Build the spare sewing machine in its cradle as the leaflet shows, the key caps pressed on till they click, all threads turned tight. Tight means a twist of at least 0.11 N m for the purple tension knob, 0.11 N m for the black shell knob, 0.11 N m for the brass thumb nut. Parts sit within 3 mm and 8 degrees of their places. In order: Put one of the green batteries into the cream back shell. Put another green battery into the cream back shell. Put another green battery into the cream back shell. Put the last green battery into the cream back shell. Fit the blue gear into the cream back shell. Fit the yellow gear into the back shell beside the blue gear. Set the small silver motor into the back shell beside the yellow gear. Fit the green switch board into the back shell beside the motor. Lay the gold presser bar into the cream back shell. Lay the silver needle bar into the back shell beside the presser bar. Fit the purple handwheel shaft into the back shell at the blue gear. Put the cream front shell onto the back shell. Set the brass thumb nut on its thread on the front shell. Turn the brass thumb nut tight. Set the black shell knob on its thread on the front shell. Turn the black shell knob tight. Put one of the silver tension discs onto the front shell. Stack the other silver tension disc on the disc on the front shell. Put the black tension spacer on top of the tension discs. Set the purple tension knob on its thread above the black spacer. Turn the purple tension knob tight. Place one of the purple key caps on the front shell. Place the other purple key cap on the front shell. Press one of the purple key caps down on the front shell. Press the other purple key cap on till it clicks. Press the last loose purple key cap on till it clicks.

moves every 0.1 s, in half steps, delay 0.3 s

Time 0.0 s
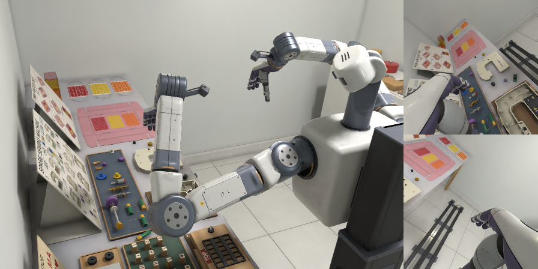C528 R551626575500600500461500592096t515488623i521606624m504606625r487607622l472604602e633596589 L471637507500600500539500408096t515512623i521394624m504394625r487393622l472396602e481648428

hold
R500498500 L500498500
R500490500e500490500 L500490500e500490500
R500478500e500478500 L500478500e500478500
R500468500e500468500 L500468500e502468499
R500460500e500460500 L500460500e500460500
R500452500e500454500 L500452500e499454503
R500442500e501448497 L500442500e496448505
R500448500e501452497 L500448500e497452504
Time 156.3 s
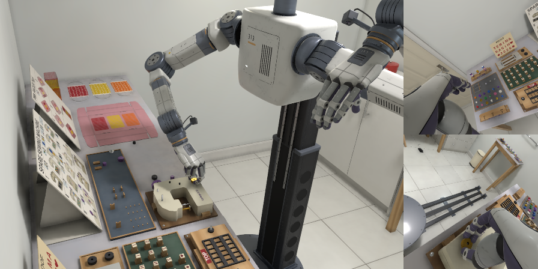C528 R495694534501600501561500421013t515532625i524561626m506561625r489543556l478542551e463629631 L566578430500600500585500553096t515512623i521394624m504394625r487393622l472396602e643589452

R502500499499616503500
R501498497501618502500
R501498497501618502500
R501498497501616502500e640570444
R499500498502616504500
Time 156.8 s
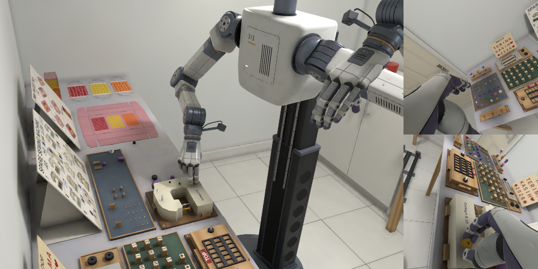C528 R495695534501600500470500404013t515532625i524561626m506561625r489543556l478542551e491649639 L566578430500600500585500553096t515512623i521394624m504394625r487393622l472396602e643589452

R499498498502618504500e625544406
R499498498504618503500
R501498497503614501500
R502498499503582501500
hold
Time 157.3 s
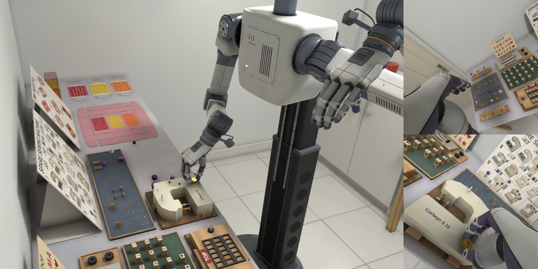C528 R495695534501600499404501473013t515532625i524561626m506561625r489543556l478542551e523662621 L567578430500600500585500553096t515512623i521394624m504394625r487393622l472396602e643589452

R502498499501510502500
Rt502511497i499494498m499496498
hold
Rt501507498i499496499m500498499
R500498500502498499500t500501500i500499500m501500500
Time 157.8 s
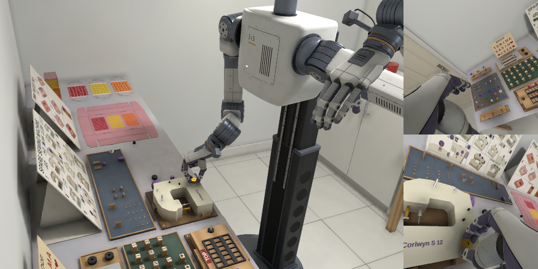C528 R495694534500600499402500519014t515532625i524561626m506561625r489543556l478542551e533662611 L566578430500600500585500553096t515512623i521394624m504394625r487393622l472396602e643589452

R500500500500496500500t500498500i500501500m501501500e488500504
R500500500500492500500t500496500i500503500m500503500
R500500500500482500500t500493500i500507500m500507500r500499501l500499501
R499498498500466500500t500495500i499507499m500507500r500499502l500500503
R499500498500442500500t500498499i499503499m500503500r500498506l500499503
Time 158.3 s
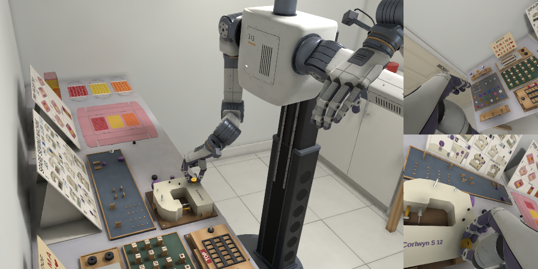C528 R495694534500600500402500518017t515530625i524562626m507562625r489543556l478542551e531663611 L567578430500600500585500553096t515512623i521394624m504394625r487393622l472396602e643589452

R498500501500416500500r500499504l501498506e425490581
R499500503500396500500i500499500r500499507
R499500503497386499500m500499500l500500503
R500500500497386499500r500499503l500500502e371448582
R500498500499386498500r500500502
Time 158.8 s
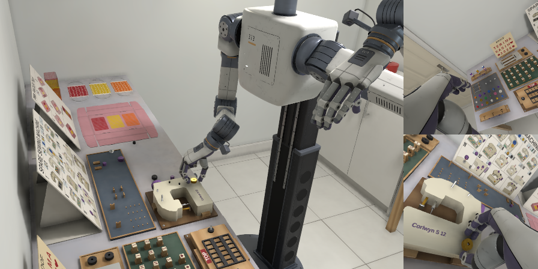C528 R495694534500600501404500471027t515526624i523568625m506568625r490541561l478540556e517661626 L567578430500600500585500553096t515512623i521394624m504394625r487393622l472396602e643589452

R500498500499386498500
R500500500499386498500l501500501
R500500500499386498500
R498498501499388498500
R496498500499390498500
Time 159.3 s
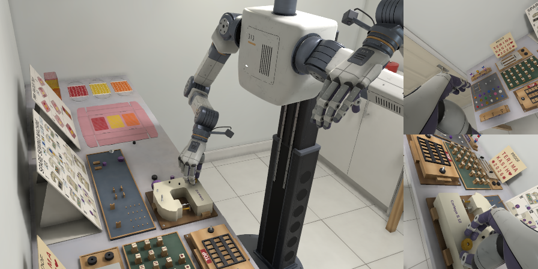C528 R495694534500600501471501404027t515526624i524568625m506567625r490540566l478539559e485645639 L567578430500600500585500553096t515512623i521394624m504394625r487393622l472396602e643589452

R496498497499392498500
R496500497499394498500
R499500498499392498500
R501498497499388498500
R501498497501384497500
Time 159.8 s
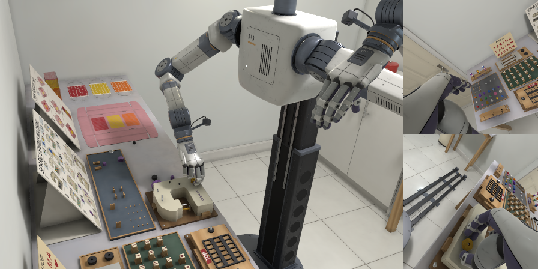C528 R495695534499600500561501421027t515526624i524568625m506567625r490541566l479539560e461628628 L566578430500600500585500553096t515512623i521394624m504394625r487393622l472396602e643589452

R501498497501384497500
R502498499502384499500
R502498499500384500500
R502500499500384500500
R500500500503386501500e512478397
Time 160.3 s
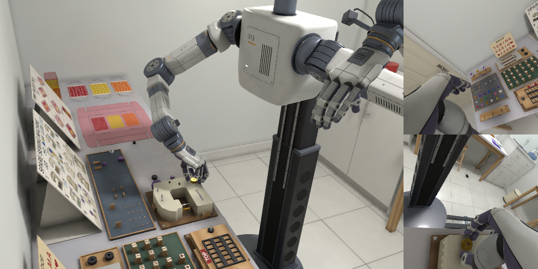C528 R495694534500600499600500505027t515526624i524568625m506567625r490541566l479539560e457625603 L566578430500600500585500553096t515512623i521394624m504394625r487393622l472396602e643589452

R499500498501386502500
R499498498501384502500
R499498498501386502500
R499498498501386502500e514468436
R500500500501386502500
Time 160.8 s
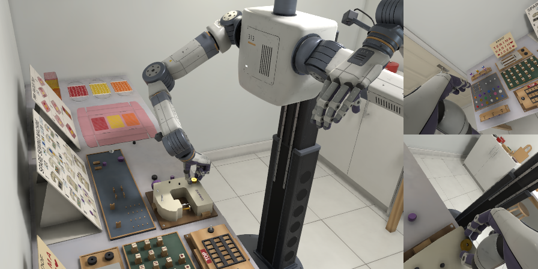C528 R495695534501600499551501586027t515526624i524568625m506567625r490541566l479539560e460620580 L566578430500600500585500553096t515512623i521394624m504394625r487393622l472396602e643589452

R500500500501394502500
R502500499500430500500
R502500499500470500500
R500500500
hold
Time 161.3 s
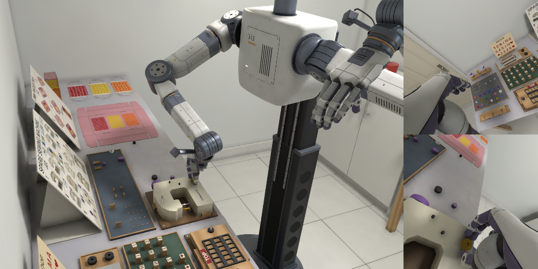C528 R495694534500600500460500592027t515526624i524568625m506567625r490541566l479539560e463613569 L567578430500600500585500553096t515512623i521394624m504394625r487393622l472396602e643589452

hold
Rt500504500i500495500m500495500
R500502500500502500500
R500502500500504500500i500495500m500495500
Rt500503500i500495500m500495500
R500500500500504500500t500503500i500495500m500495500
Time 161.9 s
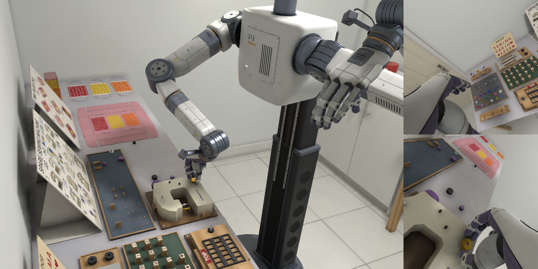C528 R495694534500600500454500589022t515528624i524565625m507565625r490541566l479539560e463613569 L567578430500600500585500553096t515512623i521394624m504394625r487393622l472396602e643589452

R500500500t500499500i500499500m500499500
R500500500500504500500t500504499i499498499m500498498r500500499l500500499
R500500500500510500500t501510497i499496498m499496497r500500497l500500497
R500500500500522500500t501513496i499494498m499494497l501500497
R500500500500538500500t501510497i499496498m500495498r500500497
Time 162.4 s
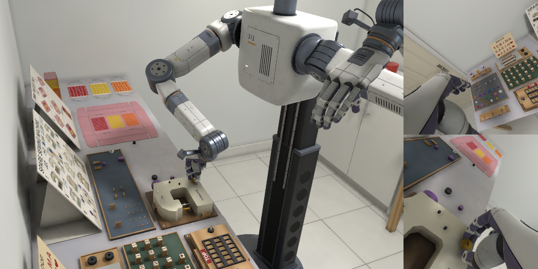C528 R495694534500600500457500590017t515529624i524561626m507561626r490541566l479539560e463613569 L566578430500600500585500553096t515512623i521394624m504394625r487393622l472396602e643589452

R500500500500570500500t501507498i499496499m500496499r500500497l501501498
R500500500500600500500l501500498e492524540
R500500500500616500500r500500497l500500498
R498500501499618498500t501509498i499495498l500500498
R498500501499620498500t501510497i499494498r500501497l500500498
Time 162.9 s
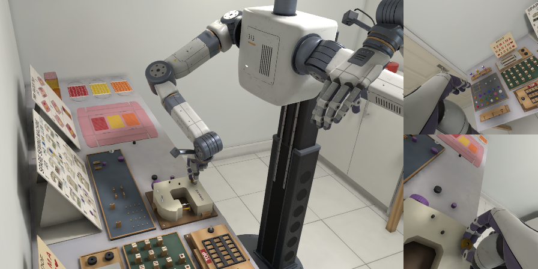C528 R495695534500600500493500600014t515531624i524561625m506560625r490540562l479540556e462617574 L567578430500600500585500553096t515512623i521394624m504394625r487393622l472396602e643589452

R500500500500620500500t501511497m500495498l500501498e481522586
R500500500500620500500t502511497r500501497l500501498
R500500500500620500500i499494498
R500500500499620498500r500501498l500501499
R500500500500620500500e500510614
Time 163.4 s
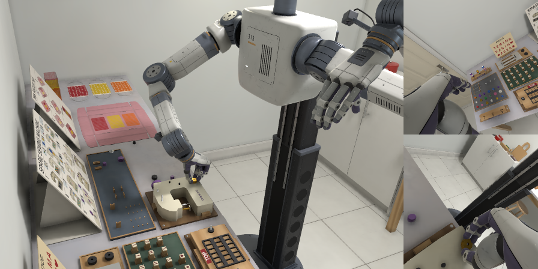C528 R495695534500600500582500557014t514531624i524560625m506560625r490541558l478540552e458623593 L566578430500600500585500553096t515512623i521394624m504394625r487393622l472396602e643589452

R501500502500618500500
R501500502500618500500
R500500500500612500500
R500500500500608500500e539526585
R501500502498604501500
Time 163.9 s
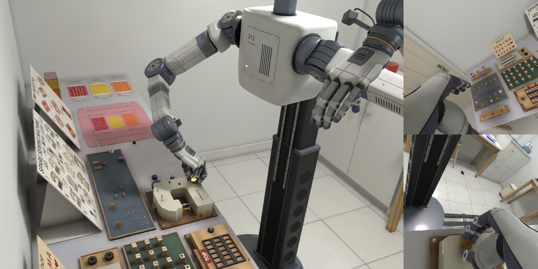C528 R495695534500600500591500458014t514531624i524560625m506560625r490542556l478542551e459627621 L566578430500600500585500553096t515512623i521394624m504394625r487393622l472396602e643589452

R503500501498604501500t503509498r500501499
R503500501500606500500t503511497
R502500499500612500500
R502500499501618502500
R502500499501622502500
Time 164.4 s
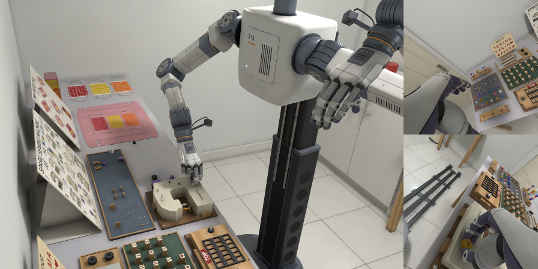C528 R495695534501600500522500402014t515531624i524560625m506560625r490543556l478542551e473637638 L566578430500600500585500553096t515512623i521394624m504394625r487393622l472396602e643589452

R502500499501622502500
R499500498501622502500
R499500498503622501500e639556411
R502500499503624501500
R502498499503622501500e612524382
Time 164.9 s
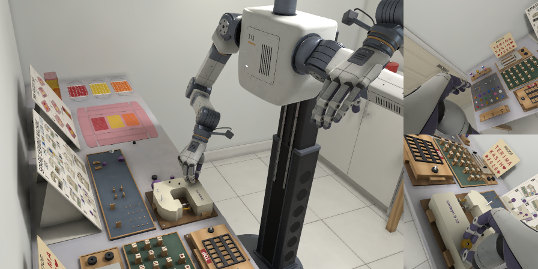C528 R495695534501600499429500429014t515531624i524560625m506560625r490543556l478542551e508657633 L567578430500600500585500553096t515512623i521394624m504394625r487393622l472396602e643589452

R504498498504622500500e587508376
R504500498504600500500e541500396
R503498496503558501500
hold
Rt502510498m500497499
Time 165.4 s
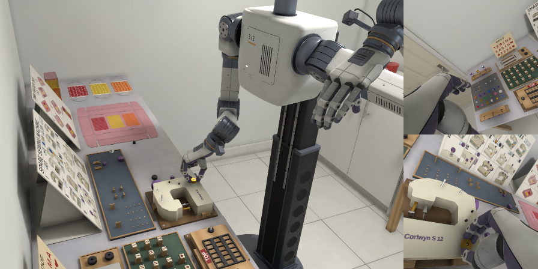C528 R494695534501600499403501525014t515531624i524560625m506560625r490543556l478542551e531662608 L567578430500600500585500553096t515512623i521394624m504394625r487393622l472396602e643589452

hold
Rt502508498i499496499
hold
hold
hold
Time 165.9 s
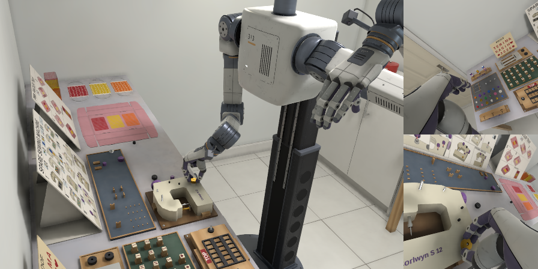C528 R494695534500600500408500540014t515531624i524560625m506560625r490543556l478542551e532662605 L566578430500600500585500553096t515512623i521394624m504394625r487393622l472396602e643589452

hold
Rt501504499i499497499m500498499e487500500
R499498498500498500500t500501500i500499500m500499500
R499498498500494500500t500498500i500502500m500502500
R500500500500488500500t500496500i500504500m500504500e484502513
R500500500500470500500t500496500i500505500m500504500
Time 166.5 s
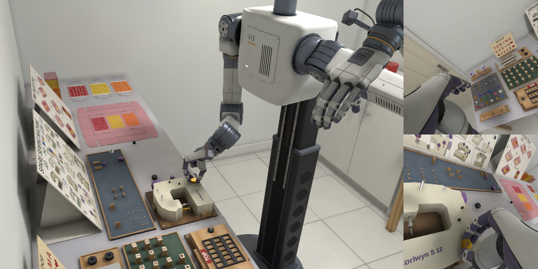C528 R495694534500600500408500539015t515530624i524561625m506561625r490543556l478542551e530662605 L567578430500600500585500553096t515512623i521394624m504394625r487393622l472396602e643589452

R500500500500450500500t500498500m500503500
R500500500500424500500i500503500m500503500r500499502l500500502
R500500500499404498500r500498506l500499503e419486591
R499500503499392498500r500499504l501497504
R499500503500388500500r500499506l501498505
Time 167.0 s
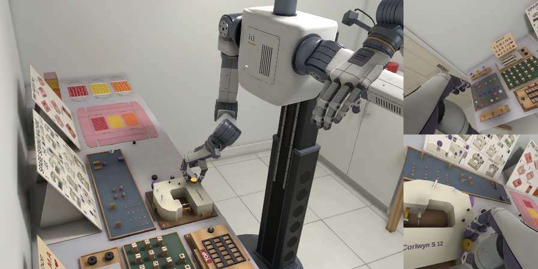C528 R495694534500600500400500507024t515527624i524566626m506566625r490543556l478542551e523662614 L567578430500600500585500553096t515512623i521394624m504394625r487393622l472396602e643589452

R500500500500386500500r500499505l500500503e383450583
R500500500497388499500r500499505l500500503
R500500500499388498500r500500502
R500500500499390498500r500500501e374418531
R498500501499390498500t500499500l501500501
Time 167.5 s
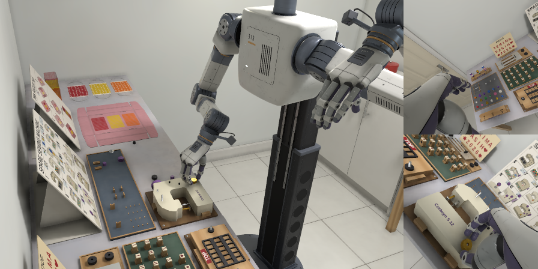C528 R495695534499600501437500422025t515527624i524567625m506567625r490540565l478540557e496653635 L567578430500600500585500553096t515512623i521394624m504394625r487393622l472396602e643589452

R498500501498390496500
R497498499498394496500
R496498497499400498500
R496498497499404498500
R498498496499402498500e452456428
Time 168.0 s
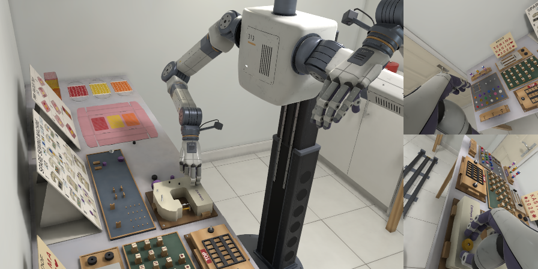C528 R495695534500600500526500403026t515526624i524567625m506567625r490540566l479539559e467632635 L566578430500600500585500553096t515512623i521394624m504394625r487393622l472396602e643589452

R497500499499400498500
R501500497499394498500
R501498497500390500500
R501498497500388500500
R499500498502386499500
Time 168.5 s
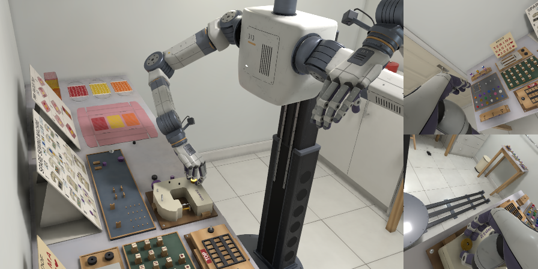C528 R494695534500600499590500456026t515526624i524567625m506567625r490540566l479539559e455622618 L566578430500600500585500553096t515512623i521394624m504394625r487393622l472396602e643589452

R499500498502388499500e506486389
R502498499501388502500
R500498500501388502500
R500500500501386502500
R499500498501388502500e520470411
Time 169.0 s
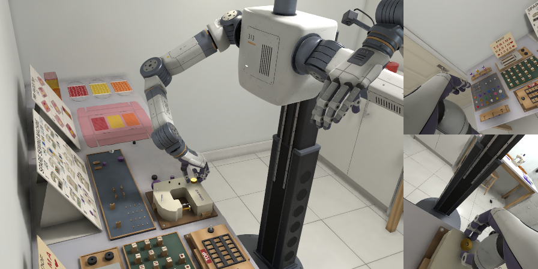C528 R495694534501600499588500548026t515526624i524567625m506567625r490540566l479539559e456619592 L566578430500600500585500553096t515512623i521394624m504394625r487393622l472396602e643589452

R499500498501408502500
R499500498501448502500e507476461
hold
R500500500500498500500
hold
